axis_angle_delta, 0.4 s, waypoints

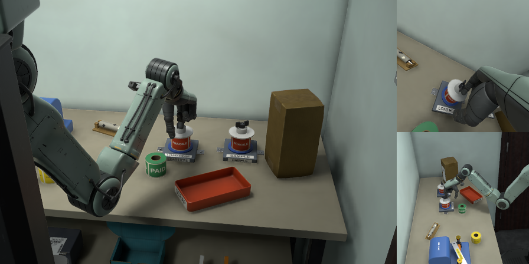R 593 -283 1008, 0 0 -100, 92 -40 0, 26, tips 19 24 148, 20 86 150, 7 52 90, -13 48 79. Base. Camera -583 -326 1668, 87 -2 -50, -1 -100 1

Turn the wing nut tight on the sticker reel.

position: 0.4 0.9 0.0; rotation: 0.13 -0.06 0.99 0.2; thumb: 0.0 0.1 0.0; index: 0.0 0.0 0.0; middle: 0.0 0.0 0.0; ring: 0.0 0.1 -0.1
base: 0.0 0.0 0.0
